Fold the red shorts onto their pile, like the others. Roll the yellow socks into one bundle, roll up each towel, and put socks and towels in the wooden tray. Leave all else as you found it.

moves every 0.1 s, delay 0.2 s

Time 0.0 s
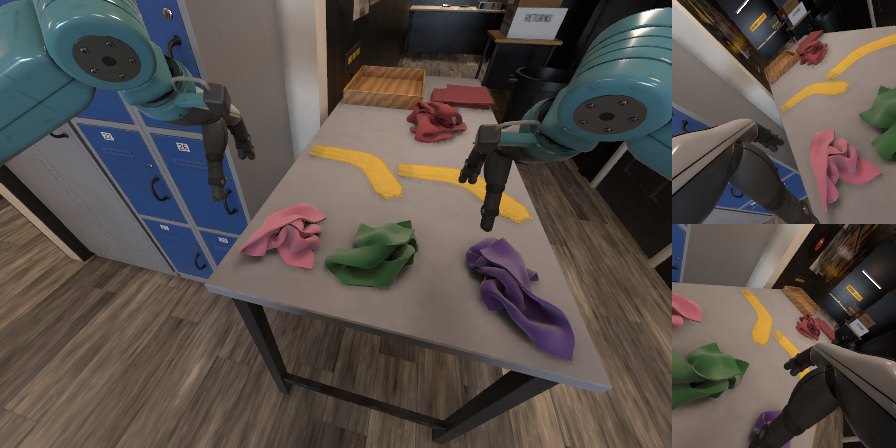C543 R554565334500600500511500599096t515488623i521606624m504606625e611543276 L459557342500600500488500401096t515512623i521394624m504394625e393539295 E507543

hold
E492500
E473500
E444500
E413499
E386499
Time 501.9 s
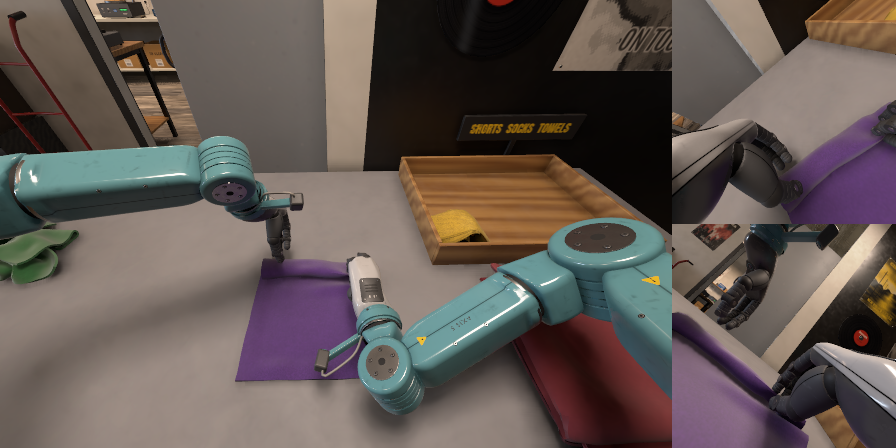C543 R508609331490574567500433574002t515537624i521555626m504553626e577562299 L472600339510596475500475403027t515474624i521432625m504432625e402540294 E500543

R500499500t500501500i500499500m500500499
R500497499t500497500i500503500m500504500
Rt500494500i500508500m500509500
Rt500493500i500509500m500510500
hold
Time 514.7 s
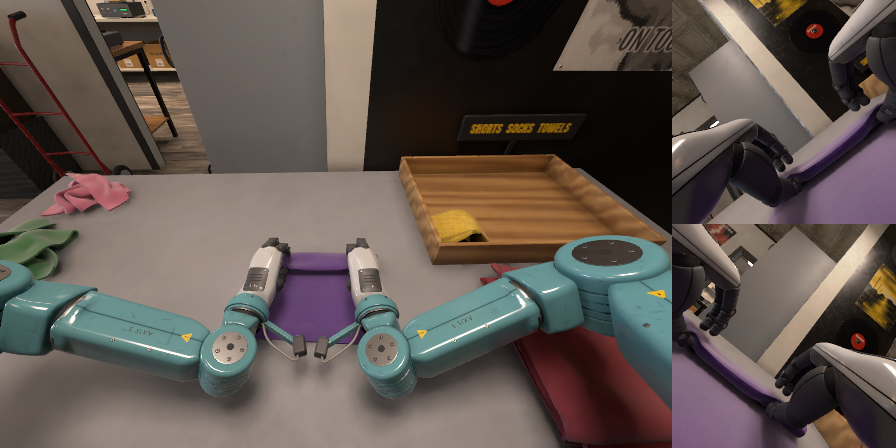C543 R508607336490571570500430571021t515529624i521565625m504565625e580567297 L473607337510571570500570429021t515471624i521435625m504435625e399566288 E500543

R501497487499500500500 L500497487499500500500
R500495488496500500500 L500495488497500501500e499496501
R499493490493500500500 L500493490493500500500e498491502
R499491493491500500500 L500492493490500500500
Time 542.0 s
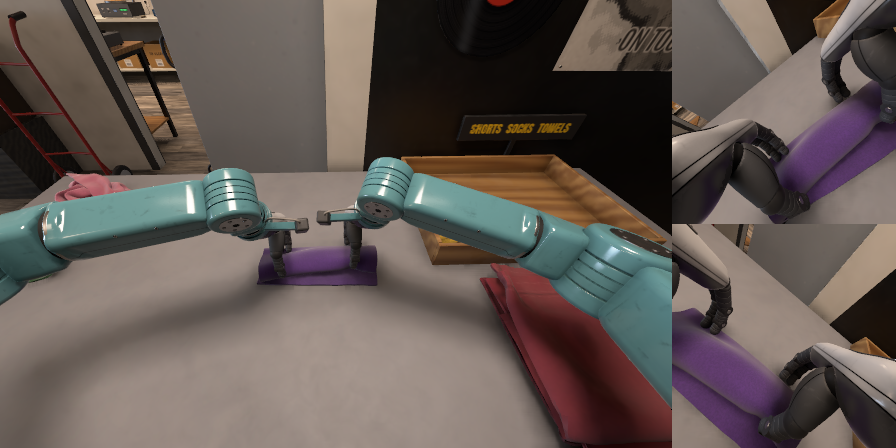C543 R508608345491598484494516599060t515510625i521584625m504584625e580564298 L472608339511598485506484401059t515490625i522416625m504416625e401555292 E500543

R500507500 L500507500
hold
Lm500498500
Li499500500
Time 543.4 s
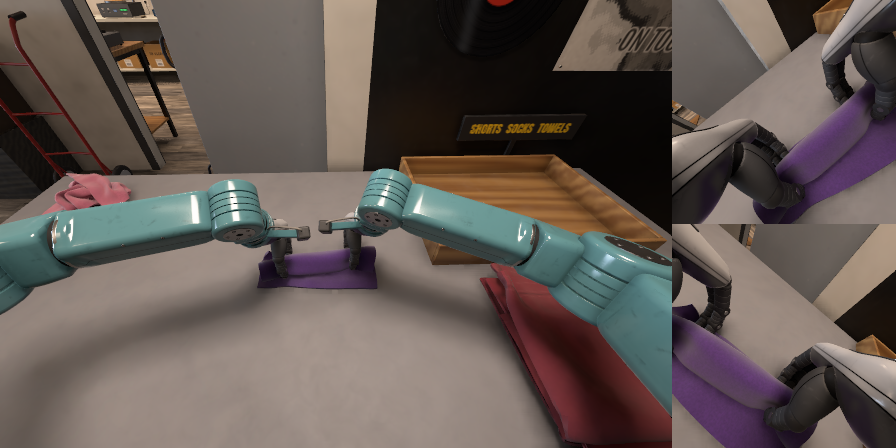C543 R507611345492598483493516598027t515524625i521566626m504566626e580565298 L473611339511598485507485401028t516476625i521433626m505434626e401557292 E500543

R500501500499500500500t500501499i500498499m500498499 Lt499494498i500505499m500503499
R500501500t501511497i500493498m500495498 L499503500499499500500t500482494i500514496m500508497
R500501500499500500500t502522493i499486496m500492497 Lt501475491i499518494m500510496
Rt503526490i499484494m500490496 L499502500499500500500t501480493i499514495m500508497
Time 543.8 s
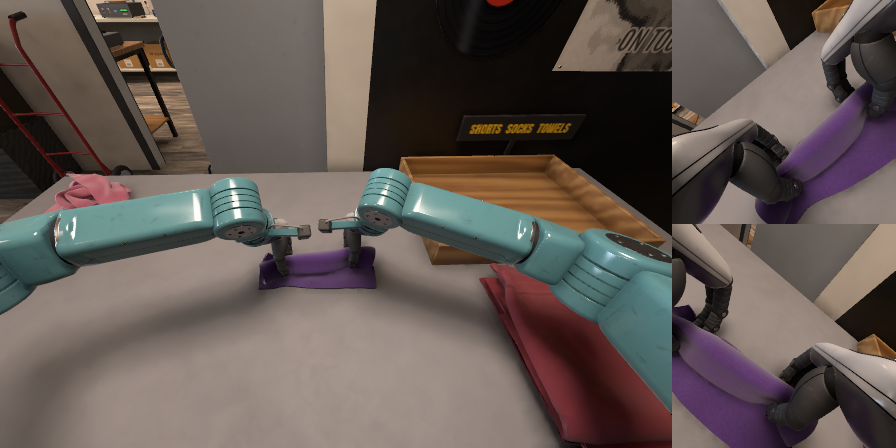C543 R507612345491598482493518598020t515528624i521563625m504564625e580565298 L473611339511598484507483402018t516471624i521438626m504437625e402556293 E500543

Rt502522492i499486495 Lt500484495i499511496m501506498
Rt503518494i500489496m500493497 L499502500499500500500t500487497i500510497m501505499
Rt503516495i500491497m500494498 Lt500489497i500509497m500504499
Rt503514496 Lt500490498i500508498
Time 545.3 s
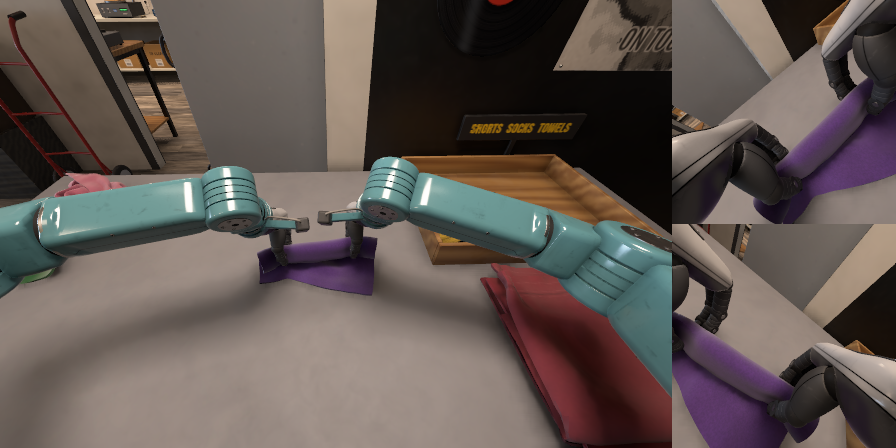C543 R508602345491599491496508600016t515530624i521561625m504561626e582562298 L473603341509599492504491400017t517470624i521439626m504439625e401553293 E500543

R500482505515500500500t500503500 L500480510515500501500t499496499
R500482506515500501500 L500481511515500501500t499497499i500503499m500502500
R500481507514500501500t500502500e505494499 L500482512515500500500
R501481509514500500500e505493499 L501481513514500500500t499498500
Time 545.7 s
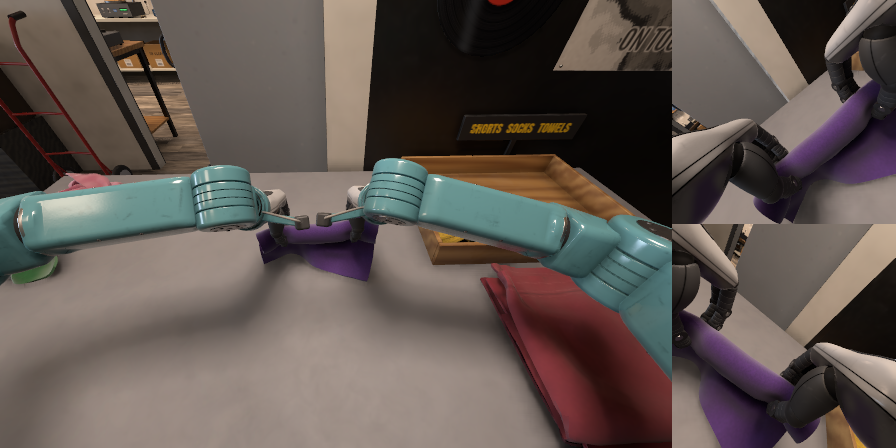C543 R508592348490598515496484599016t515530625i521561626m504561626e584560298 L473593347508598516504516401016t516470625i521439626m504438625e399550292 E500543

R503480510514500500500e505495499 L502480513514501501500i500502499
R506481511514501500500e506497499 L505481513514501501500
R508481512513501500500e507497498 L508481514513501500500i500502500
R510482513512501500500e508497497 L510481514512502500500
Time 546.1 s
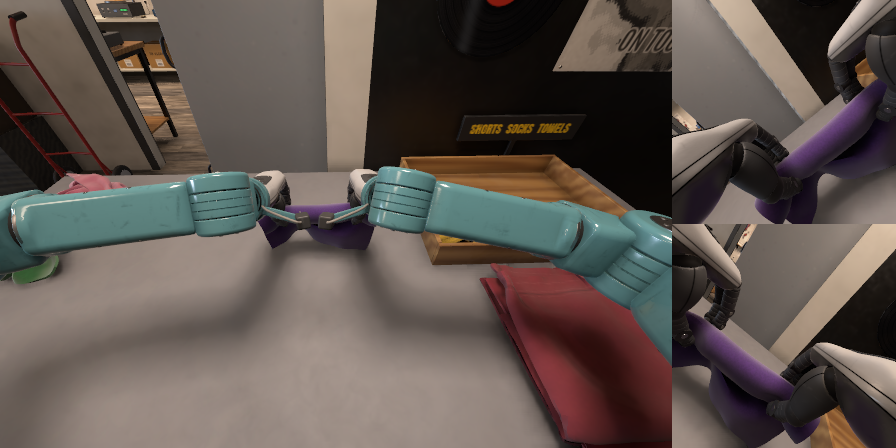C543 R509585353490594533497467594016t515530625i521561626m504560626e586558298 L474585352508594534503534406017t516471625i521440625m504439626e399549292 E500543

R511483513511502501500e508497497 L510483513511502500500
R510487511509502501500 L509487511509501500500
R507491509506501500500 L506491509506501500500
L503496505
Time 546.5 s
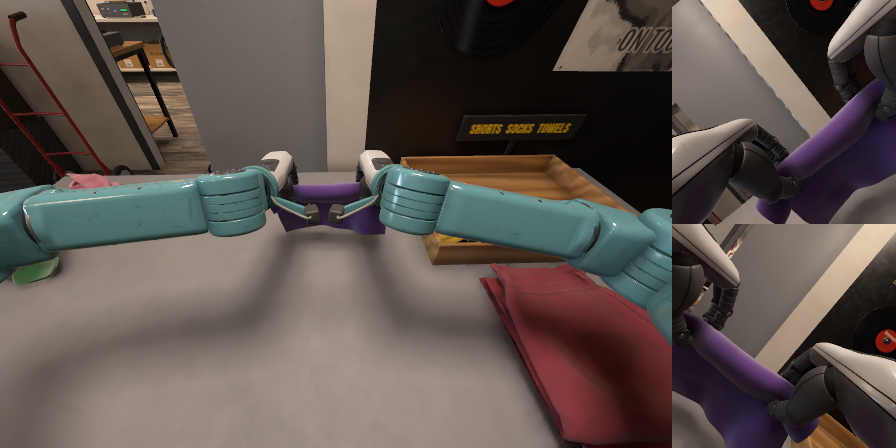C543 R514576359490586550499450586016t515530625i521561626m504560626e590556296 L478577359509586550501550414017t516471625i521440626m504439626e403549294 E500543

R501499501 L501499501501500500500
hold
L500500500
hold
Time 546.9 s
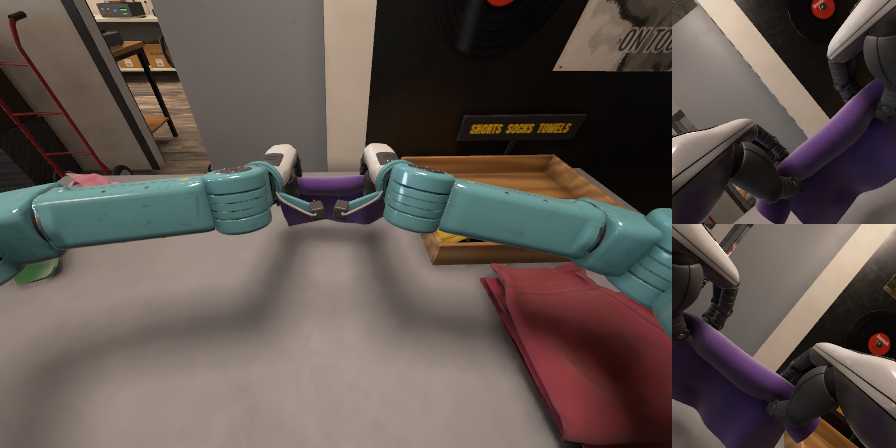C543 R514575361491585552499448585016t515530625i521561626m504560626e590556296 L479576361509585552500553415017t516471625i521440626m504439626e404549295 E500543

hold
hold
hold
hold
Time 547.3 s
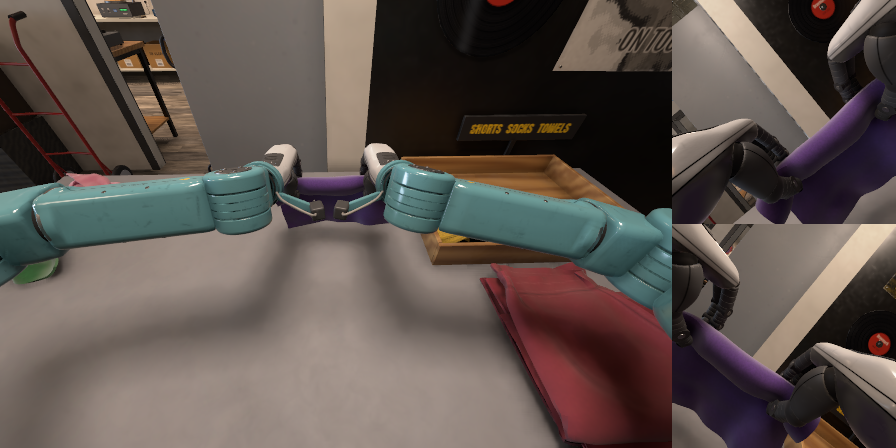C543 R514575361491585552499448585016t515530625i521561626m504560626e590556296 L479576361509585552500552415017t516471625i521440626m504439626e404549295 E500543

hold
hold
hold
hold
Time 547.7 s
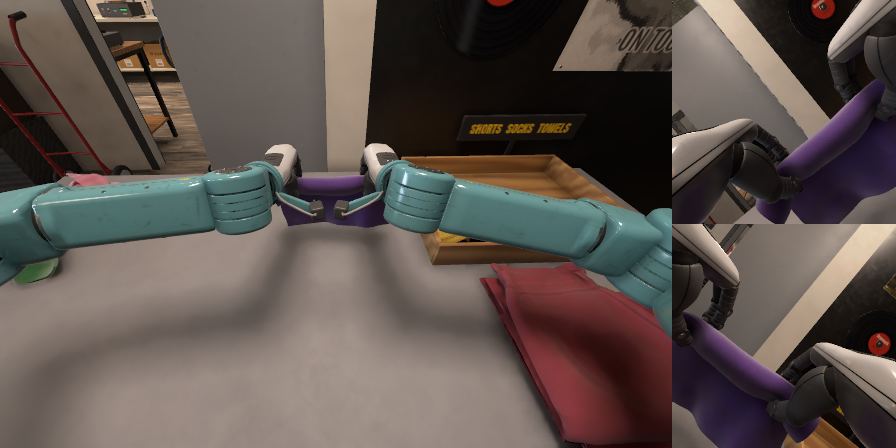C543 R514575361491585552499448585016t515530625i521561626m504560626e590556296 L479576361509585552500552415017t516471625i521440626m504439626e404549295 E500543

hold
hold
hold
hold
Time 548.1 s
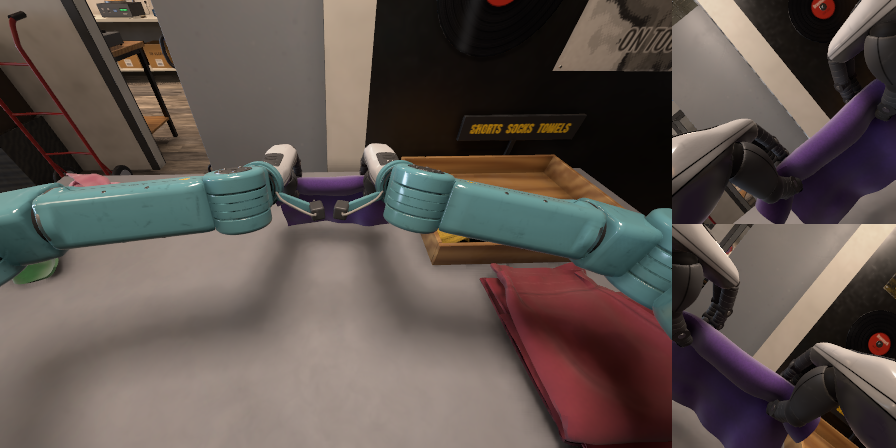C543 R514575361491585552499448585016t515530625i521561626m504560626e590556296 L479576361509585552500552415017t516471625i521440626m504439626e404549295 E500543

hold
hold
hold
hold
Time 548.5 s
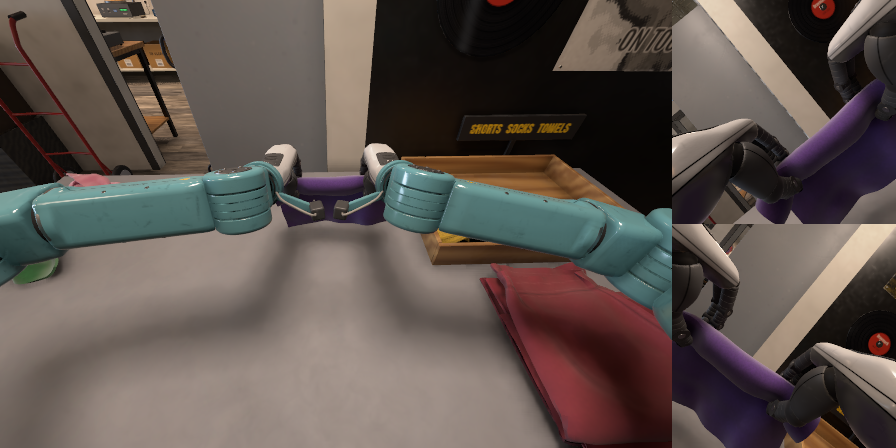C543 R514575361491585552499448585016t515530625i521561626m504560626e590556296 L479576361509585552500552415017t516471625i521440626m504439626e404549295 E500543

hold
hold
hold
hold
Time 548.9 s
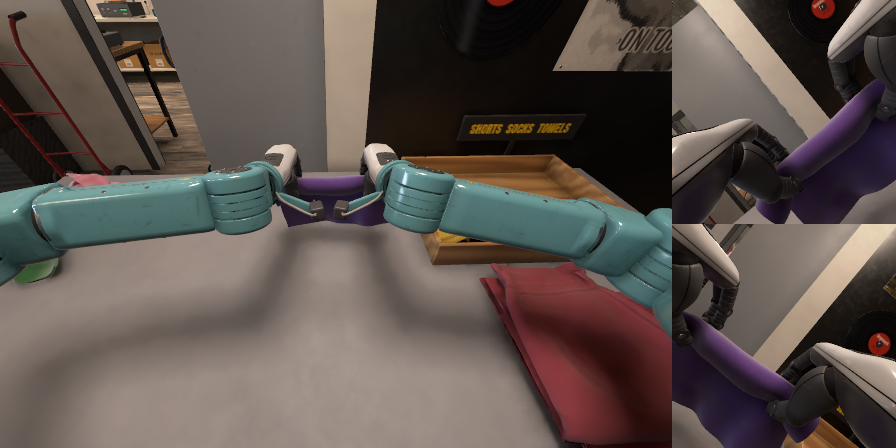C543 R514575361491585552499448585016t515530625i521561626m504560626e590556296 L479576361509585552500552415017t516471625i521440626m504439626e404549295 E500543

hold
hold
hold
hold
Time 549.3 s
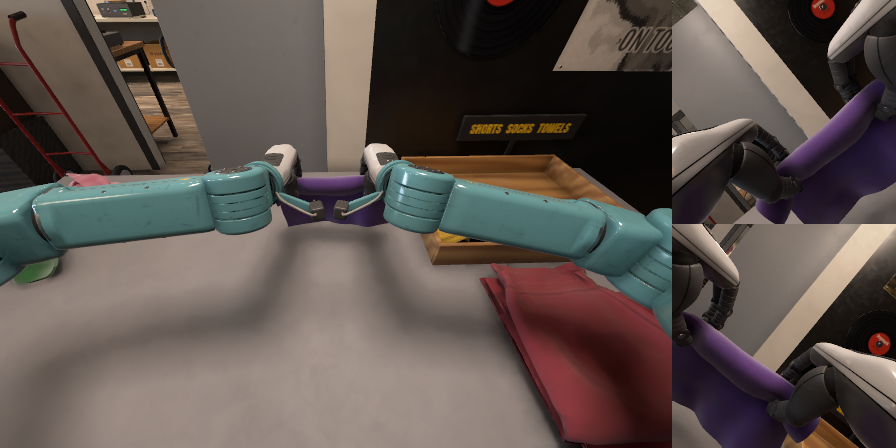C543 R514575361491585552499448585016t515530625i521561626m504560626e590556296 L479576361509585552500552415017t516471625i521440626m504439626e404549295 E500543

hold
R500500496499500500500 L500500495499500500500
R500500491497500500500t500506499i500496499m500497499 L500500490497500500500t499493498i500505498m501503499
R500502486496500500500t501510498i500493498m500496499 L500501486495500500500t500489497i500507498m501504499
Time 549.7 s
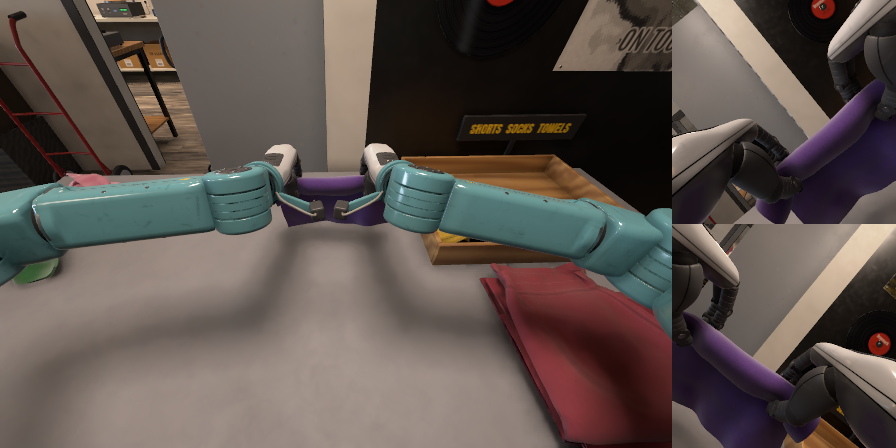C543 R514575360491585552499448585016t515530625i521561626m504560626e590556296 L479576360509585552500552415017t516471625i521440626m504439626e404549295 E500543

R501503482495501500500t501514496i499491497m500494498 L500503483494501500500t500485496i500509497m501505498e497495499
R501506481493501500500 L500506481493500500500t500485496i500509497m500505498
R500507482493500500500t501511497i499493498 L500507481493500500500m500505498
R500510483494500500500t501510497i500494498e502501499 L500509483494500500500
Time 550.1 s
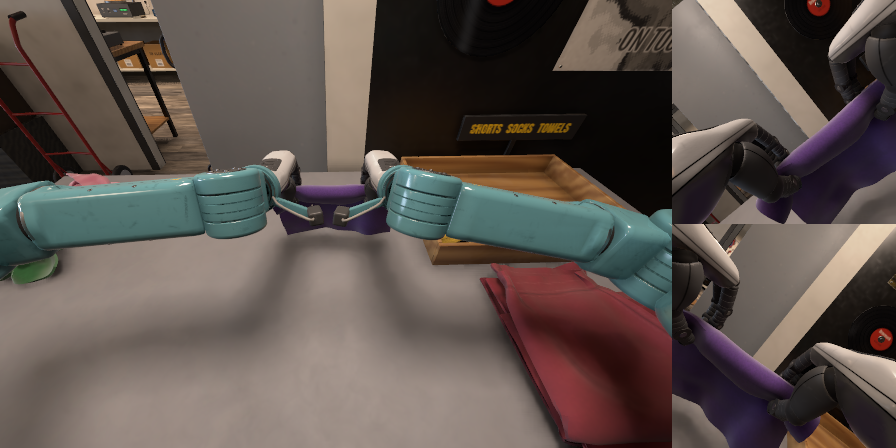C543 R515577353491589545500455589012t515532625i521559625m504559625e591556296 L479577352509589544500544410012t517468624i521442625m504440625e402547294 E500543

R500513484495500500500m500496499e502502498 L500512485495500500500t499488496
R500515487495500500500t501509498i500495499e501505498 L500515487495500500500t499489497i499507498
R500517489496500500500t501509498i500496499e501507498 L500517489496500500500m500504499
R500519492497500500500 L500519493497500500500t499490497i499506498
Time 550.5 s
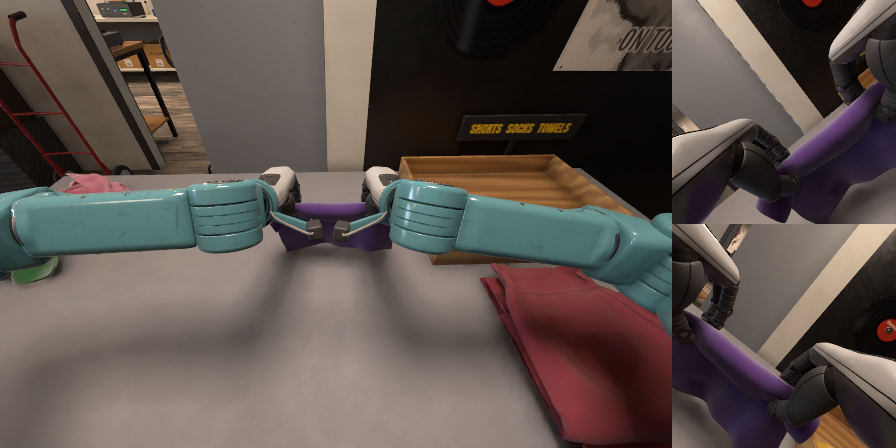C543 R515581346491592538500461592012t515531625i521558625m504558625e592557295 L479581346510592538500538408012t517468625i522442625m504441625e402548294 E500543

R500520496t501508498i500497499 L500520496
R500520502501500500500t501507498m501498499 L500520501501500500500t499491498m500503499
R500519507505500500500t501506499i500498500 L500519507505500500500t499492498i500505499
R500518511508500500500 L500517512508500500500i500504499
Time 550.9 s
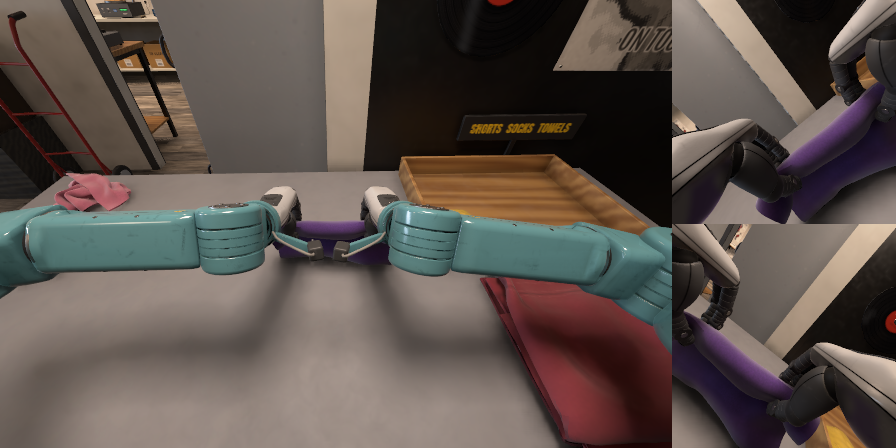C543 R515589343490593535500464593013t515530625i521558625m504558625e592561294 L479589343510593535500535406012t517469625i521442625m504441625e402552293 E500543

R500517513510500500500t500506499 L500517513510500500500t499492498e502511498
R500516513511500500500 L500516513511500500500t499493498
R500516513511500500500t500505499i499497499 L500516513512500500500i500504499m500502499
R500516513512500500500m500497499 L500516513512500500500t499494499
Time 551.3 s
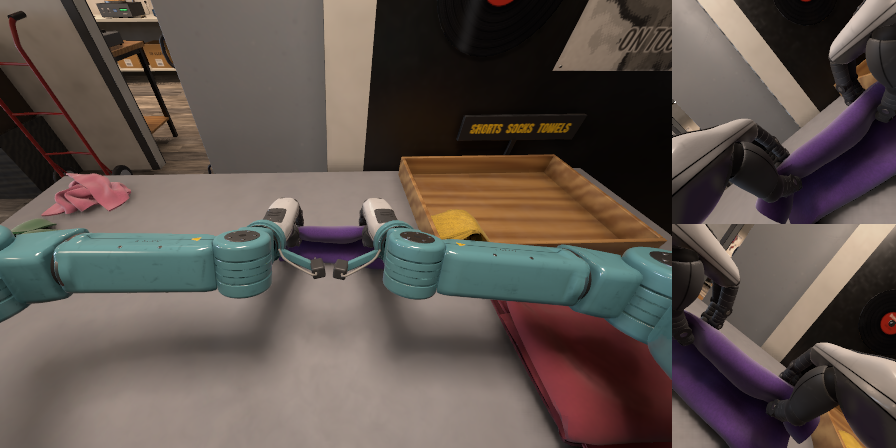C543 R515598350491587548500451587014t515530625i522559626m504559626e592568292 L479598350509587548500548412013t517469625i521441626m504441626e403559292 E500543

R500517513513500500500e497513496 L500516513513500500500
R500517509514500500500t500504499i500497499e496514495 L499517510514500500500
R500516504514500500500e496516494 L499517504514501500500
R500512494511500500500m500497499e499514493 L500513494511501500500t499495499
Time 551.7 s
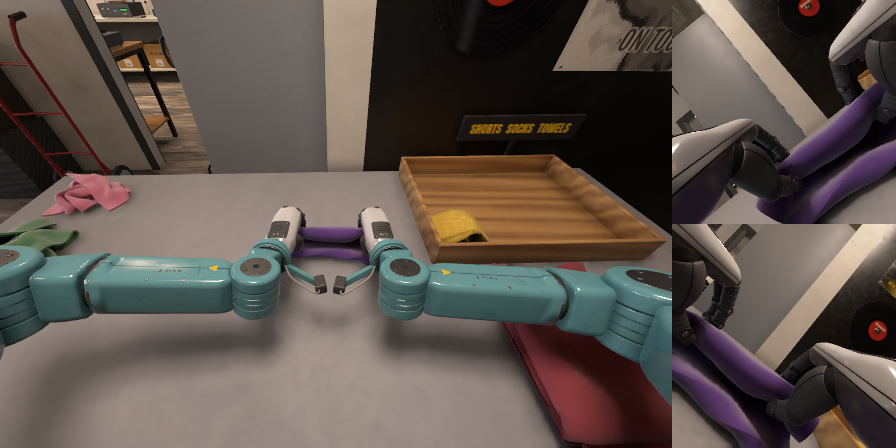C543 R515604355491578562500438579014t515531625i521560626m504559626e591573290 L479604355509578562500562421014t517469625i521441626m504440626e404565291 E500543

R500508486506500500500e501510493 L500508486506500500500i500504499
R500504485503500500500e502506495 L500503485t499496499
R501501489 L500501488501500500500
R501500494 L500501494i499503499
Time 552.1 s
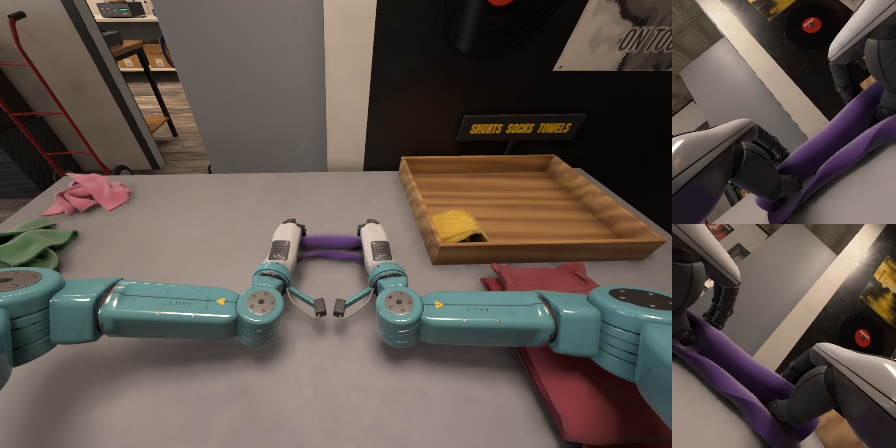C543 R514608351491569572500428569014t515531625i521560626m504559626e590579287 L479608351510570571500572430014t517469625i522441626m504440626e405572289 E500543

Lm500503499
Lt499496499
hold
Ri500498499 Li500503499
R500499500t500500499i500501499m500501499 L500499499t499499499i500500499m500499499
R500498500t500495499i500507499m500507499 L500498499t499504499i500493499m500493499
R500497500t500492500i500510500m500511499 L500497500t499507499i500489499m500489499
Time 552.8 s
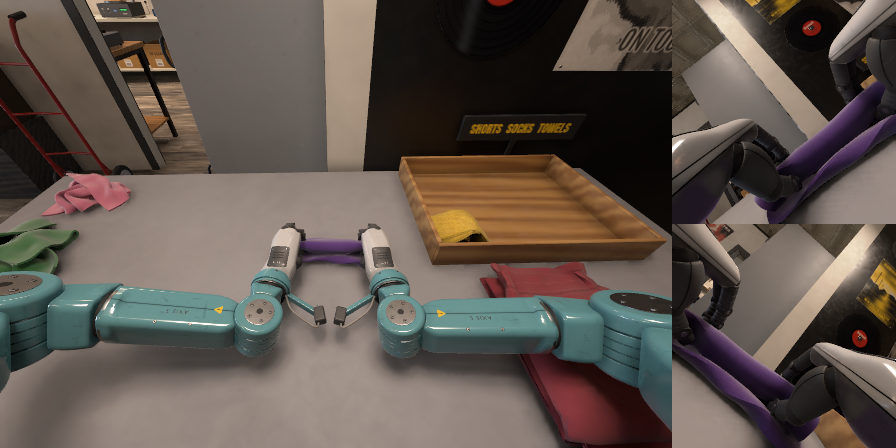C543 R515608350491569572500428569014t516531625i521560626m504559626e591579287 L479608350510569571500572430014t516470625i521440626m504440626e405572288 E500543

R500496499t499492500i500509500m500510499 L500496500t499507500i500490500m501490500
R500496499t499494500m500506500 L500496499t499505500
R500497500t500498500 L500497499i500498500m500498500
Lt500501500
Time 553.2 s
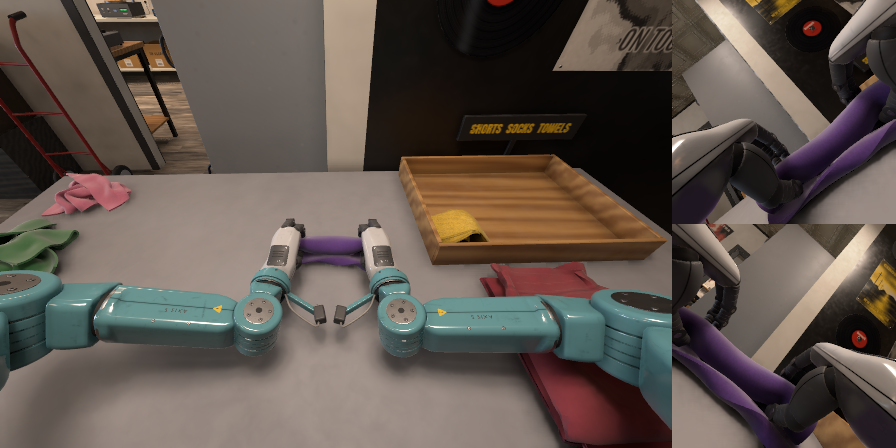C543 R515607349491569572500428569033t515523624i521570626m504570625e591579287 L479607349510569571500572430032t515476624i521430625m504429625e404572288 E500543

hold
hold
hold
hold
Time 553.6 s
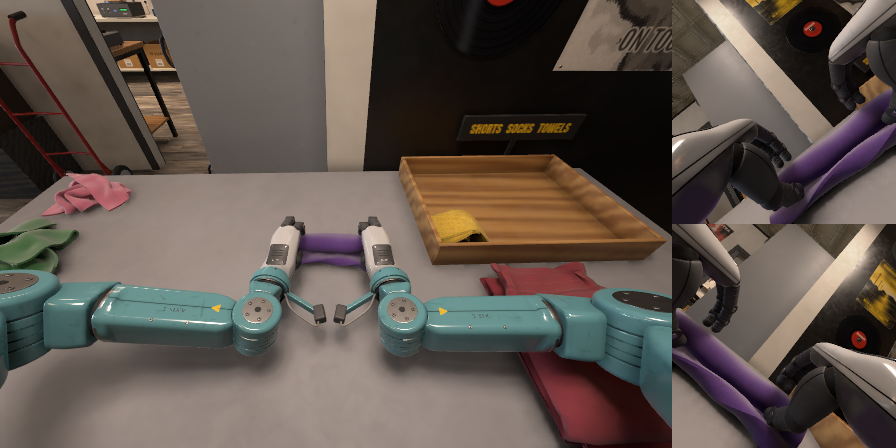C543 R515606350491569572500428569035t515522624i521572626m504571625e591579287 L479606349510569571500572430035t515478624i521429625m504428625e404572288 E500543

R499498496t500502500i500499500m500499500 L500498497t500499500
R499496492499499501500t500506499i500496499m500498499 L500496492499499500500t500494499i500503499m500502499
R500493488497499501500t500502500i500498500m500498500 L500493487498499500500t500498500i500502500m500502500e498496501
R500490486495500500500t500503500i500498500m500499500 L500490486496500500500t500496500i500502500m500501500
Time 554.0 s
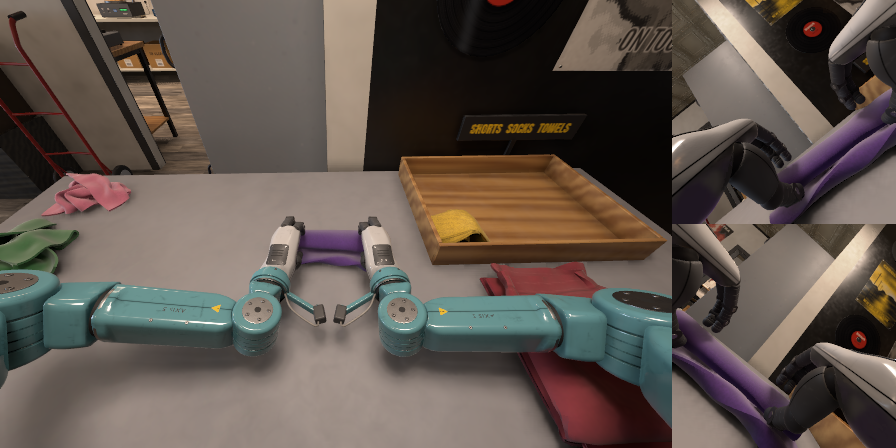C543 R514606348491569572500428569033t515523624i521571626m504571625e591579286 L479606348509569571500572430034t515478624i521429625m504428625e404572288 E500543

R499486487492500500500t500499500i500501500 L500487487492500500500t501493499i500505500m500502500
R500485489489500500500t500499500 L500485490488500500500t500501500i500500501m500501500
R501486495485500500500e501484508 L500486495485500500500i500499500
R500488502483500500500e500481511 L500488501483500500500
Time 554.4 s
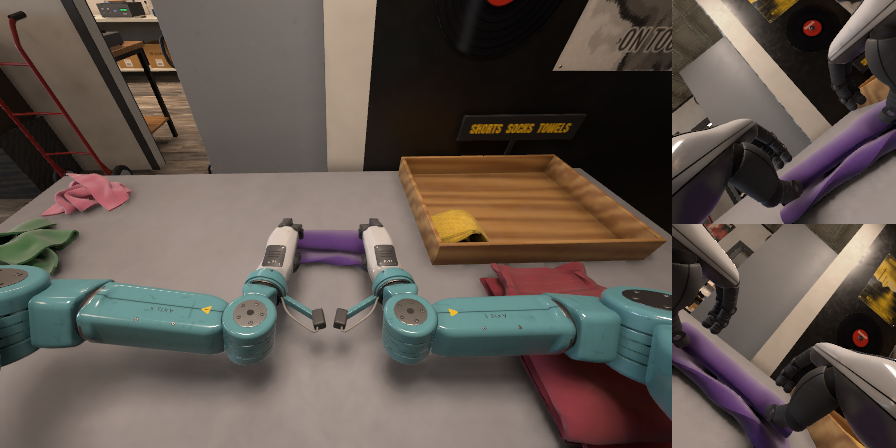C543 R514601343489575565500435576029t515525624i521569625m504570625e593576287 L479601342509576565500565424024t516471624i521433625m504430625e402568289 E500543

R500490505482500500500e498482510 L500490505482500500500
R500492506482500500500e498484508 L500492506482500500500
R500494506482500500500i500499500e496485508 L500494506482500500500
R500496507482500500500 L500496507482500500500
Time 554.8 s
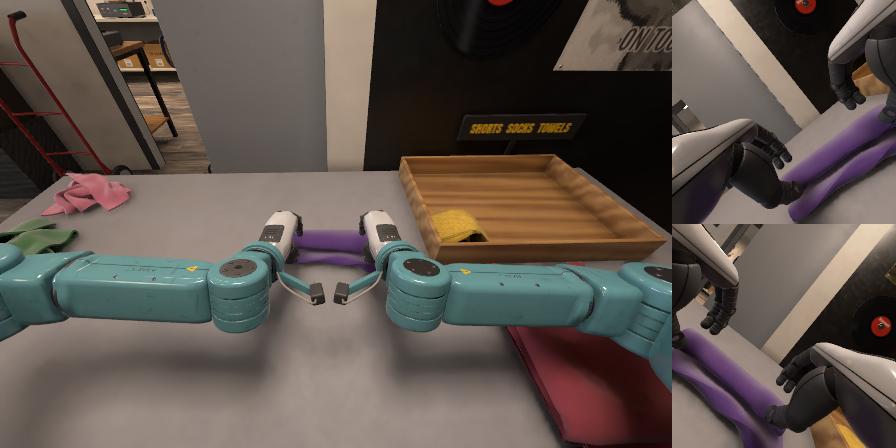C543 R514597342490589544500456590030t515524624i521570625m504570625e593568291 L479597342509589544500544410029t515475624i521431625m504431625e402560291 E500543

R500498508482500500500 L500498508482500500500
R499500509482500500500 L500499508482500500500
R500501510482500500500 L501501509482500500500e508487507
R500502511482500500500 L500502511482500500500
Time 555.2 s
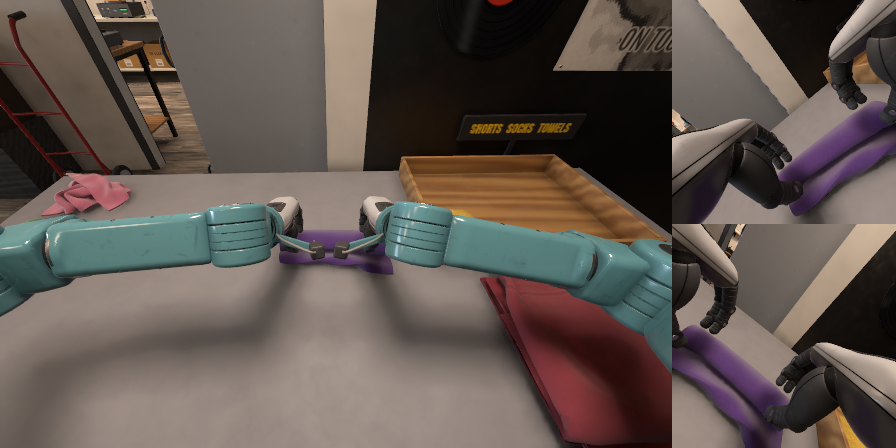C543 R515596344490597522500478598030t515524624i521569625m504570625e591564294 L479596344509597522501522402030t515475624i521431625m504431625e403556293 E500543

R500503512482500500500 L500503512482500500500
R500504512482500500500 L500504513482500500500
R500506513483500500500 L500506513482500500500
R500507514483500500500 L500507514483500500500
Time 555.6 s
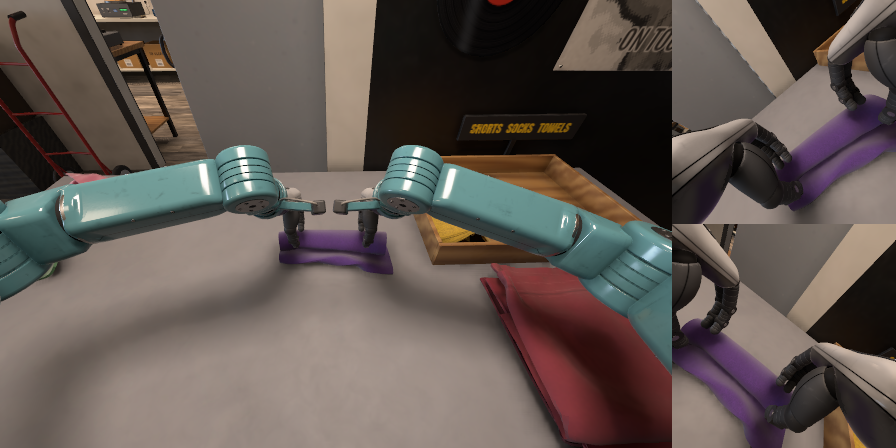C543 R514597348490599491500509600030t515524624i521569625m504570625e584560298 L479597348509599491501491400030t515475624i521431625m504431625e409551297 E500543

R500507512486500500500 L500507512486500500500
R500505509491500500500 L500505508490500500500
R500503504496500500500 L500503504
R500501501499500500500
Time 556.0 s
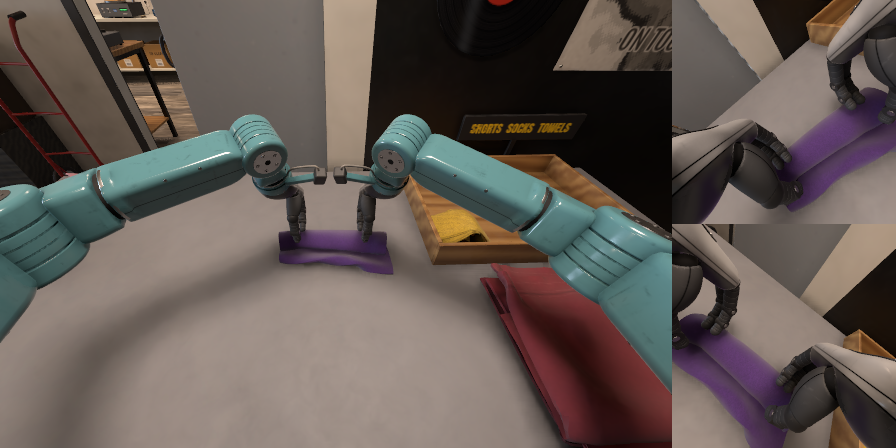C543 R514599352490595470500530595030t515524624i521569625m504570625e577558300 L479599352509595470500470405030t515475624i521431625m504431625e416551300 E500543

hold
L500500500500500500500
hold
hold
R500500502 L500500502
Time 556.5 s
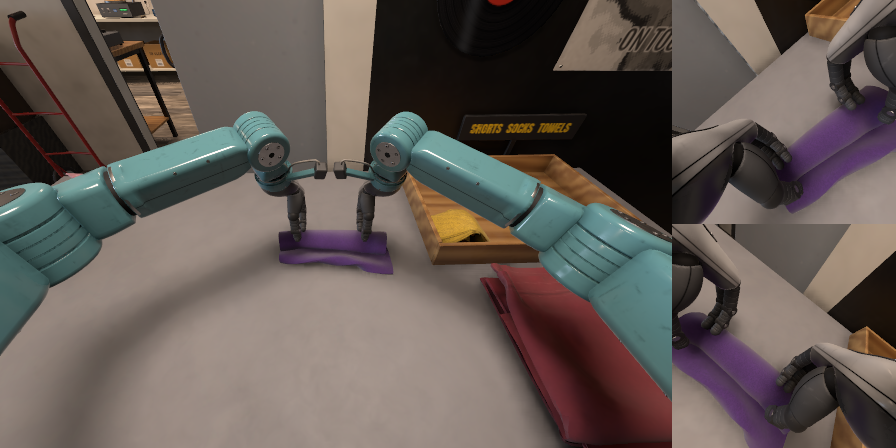C543 R514600353490594466500534594030t515524624i521569625m504570625e575558301 L479600353509594466500466406030t515475624i521431625m504431625e418551300 E500543

R501500505 L500500505
R501500508 L500500508
R500500509 L500500509500500499500
R500501510 L500501510
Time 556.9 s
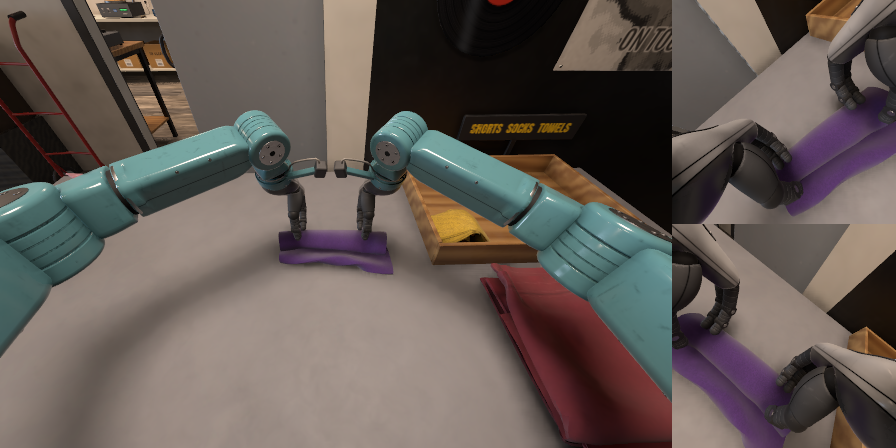C543 R515600355490594466500534594030t515524624i521569625m504570625e575558301 L479600355509594466500466406030t515475624i521431625m504431625e418551301 E500543

R500501510 L500502510
R500502511e493494502 L501502511
R500503510 L500503510
R500505508 L500505508
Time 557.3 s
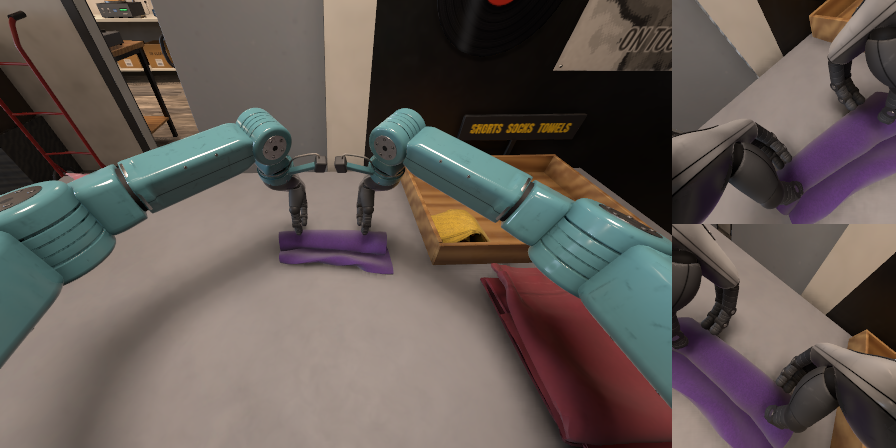C543 R515601359490593466500534594030t515524624i521569625m504570625e572557302 L479601359510593466500465406030t515475624i521431625m504431625e421551301 E500543

R501508506 L499507506
R500509504501500499500 L500509504501500500500
R499510502 L501510502502500500500
R500510500501500500500 L500511501
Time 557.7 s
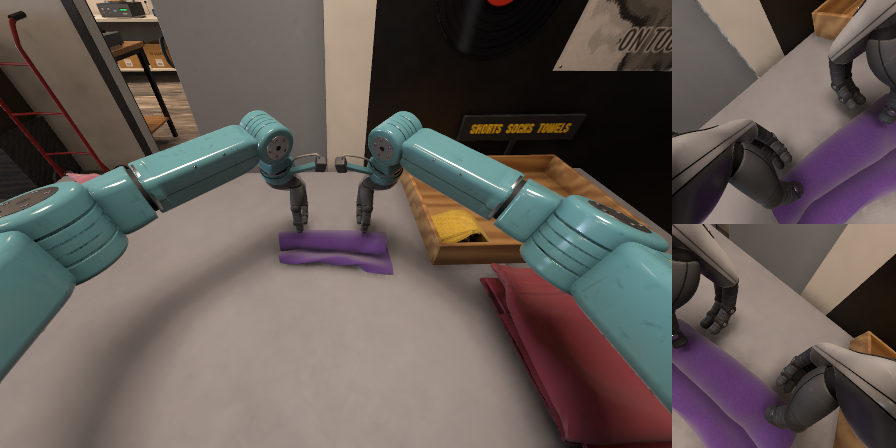C543 R515603363490594466500534594030t515524624i521569625m504570625e569556302 L479603362510593466500466406030t515475624i521431625m504431625e424552302 E500543

R501511500 L500511500
R500511500 L500510500
R499510499 L500510499499500500500
R500508499499500500500 L500509499
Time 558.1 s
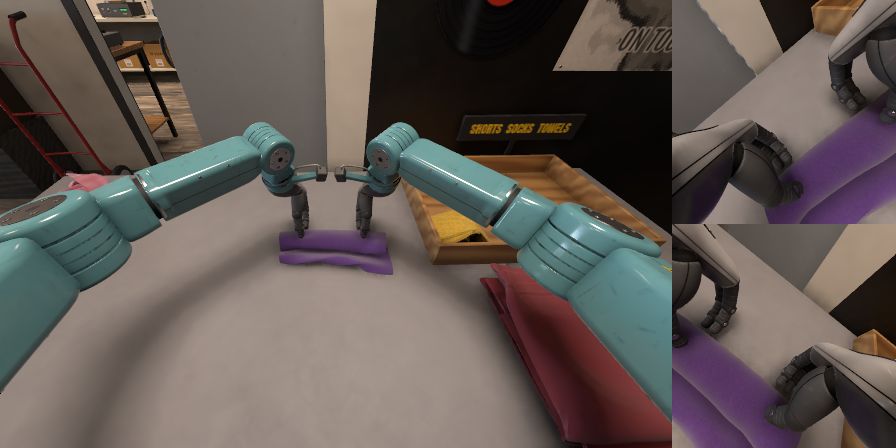C543 R515608363491594467500533594030t515524624i521569625m504570625e569559302 L479608363510594467500467406030t515475624i521431625m504431625e424554302 E500543

R500506499 L500506499499500500500
R500503500499500500500 L500503499
R500501500
hold
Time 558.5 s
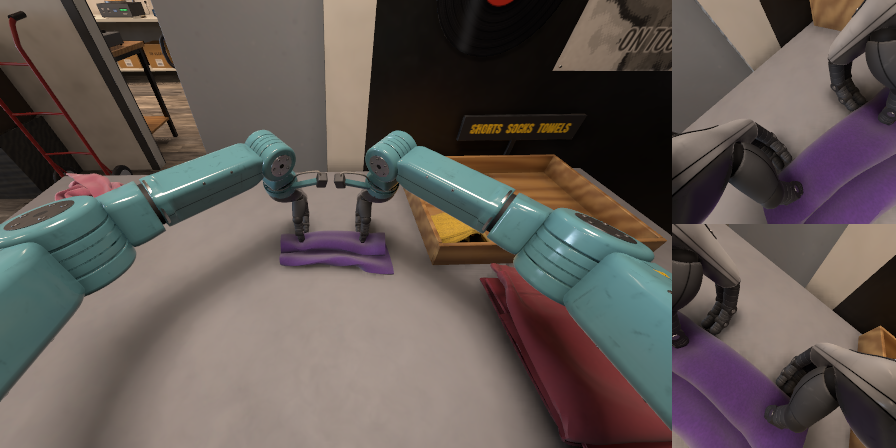C543 R515611362491594466500534594030t515524624i521569625m504570625e569560301 L479611362510593466500466406030t515475624i521431625m504431625e425556301 E500543

hold
R500501499498500500500t500504500i500496500m500495500 L500500500498500500500t500496500i500504500m500504500
R500501499496500500500 L500501499496500500500
R500501499496500500500t500504500i500496500m500495500 L500501499496500500500t500496500i500504500m500504500
R500501499496500500500t500504500i500496500m500495500 L500501499496500500500t500496500i500504500m500504500
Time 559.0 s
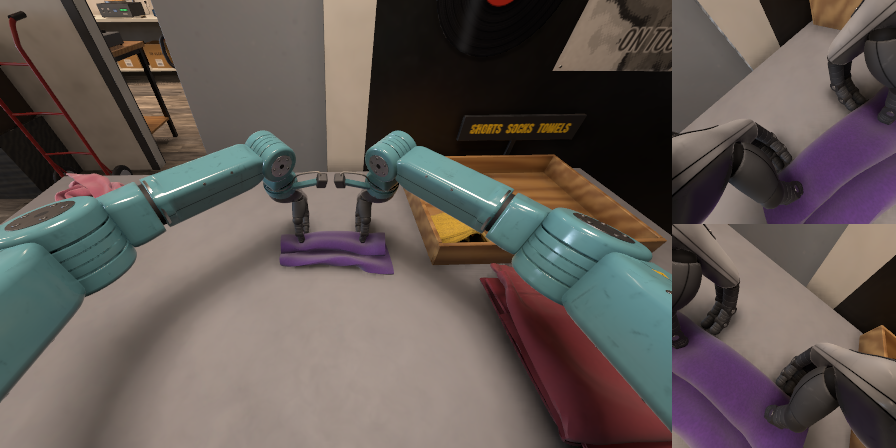C543 R515611362491593464500536593026t515526624i521567625m504567625e567560302 L479611362510593464500464407026t515474624i521433625m504433625e426556302 E500543

R500501499495500500500t500504500i500496500m500495500 L500501499495500500500t500496500i500504500m500504500
R500501499495500500500t500504500i500496500m500495500 L500501499495500500500t500496500i500504500m500505500
R500501498496500500500t500505500i500495500m500495500 L500501499495500500500t500496500i500505500m500505500
R500501498496500500500t500505500i500495500m500495500 L500501498496500500500t500495500i500505500m500505500
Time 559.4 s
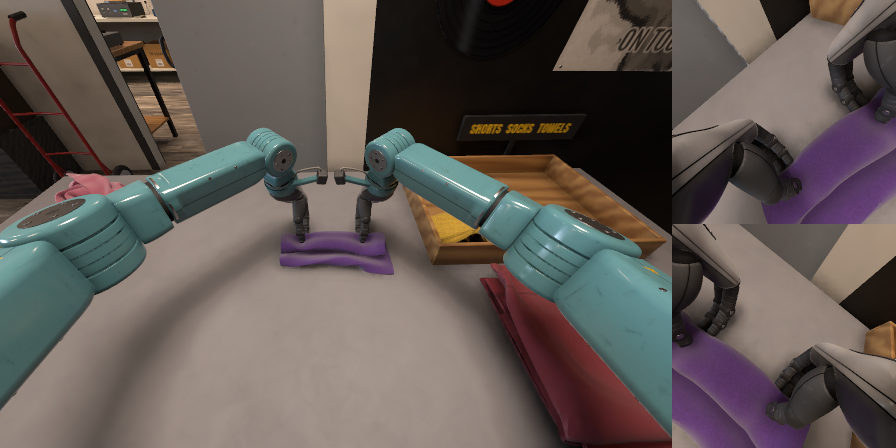C543 R515611362491590457500543590018t516529625i521563625m504562625e564559302 L479611361510590457500457410018t515470624i521437625m504437625e430556302 E500543

R500502499495500500500t500506500i500495500m500495500 L500501498496500500500t500495500i500505500m500505500
R500502499495500500500t499507500i500494500m500494500 L500501499496500500500t500494500i500505500m500505500
Rt500508499i500494499m500494499 L501501500497500500500t499494500i500505500m500506500
Rt500504498i499493499m500494499 Lt499492500i500506500m500506500
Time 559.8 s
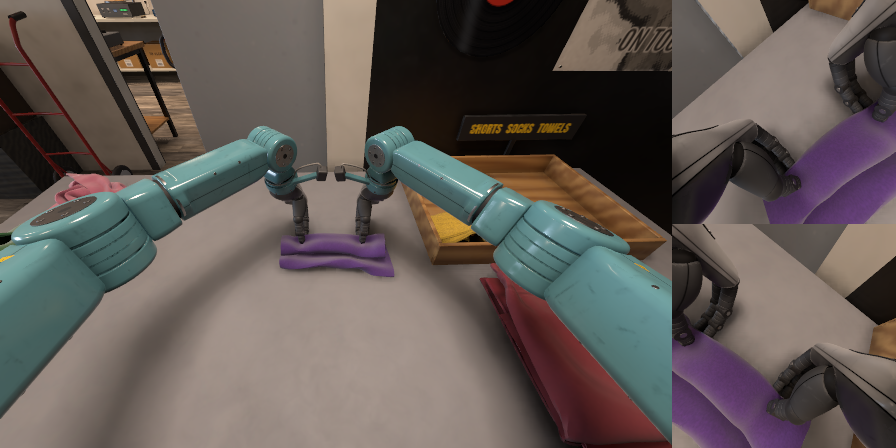C543 R515611361490587452500548588011t516532625i522558626m504557626e561558302 L479611361510587452500452412011t516468625i521442626m504442625e432555303 E500543

Rt500504498i499493499m500493499 Lt499496499i500506500m500506500
Li500507498m500507499
Rt500505499i500493498m500495499 Lt500486496i499507497m501504498
Rt501512497m500497498 Lt502472491i499512495m501507496
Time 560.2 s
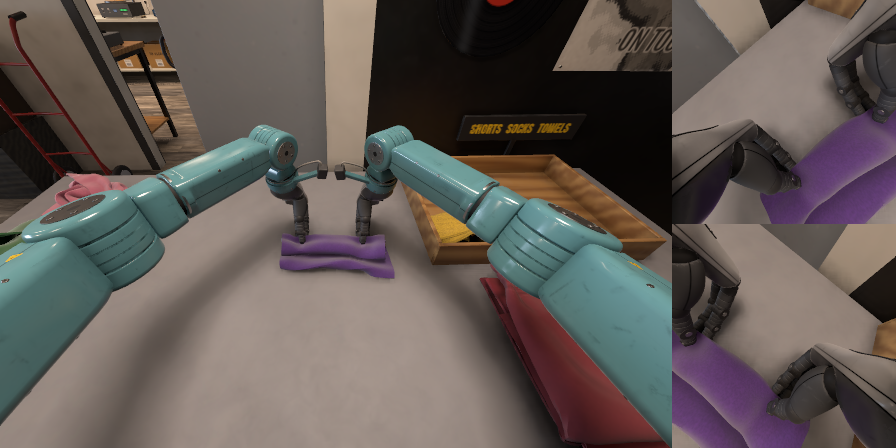C543 R515611361490586450500550587007t515531625i521554626m504552626e560558303 L480611361510586450500450414005t516467626i521446627m504447627e434555303 E500543

Rt502525492i499487495m501493496 Lt503460484i498518491m501509494
Rt504536486i497481491m501489494 Lt504458481i498520489m501511493
Rt504538483i497479489m501488493 Lt504458481i497521489m501512493
R500497501502500500500 L499498501503500500500
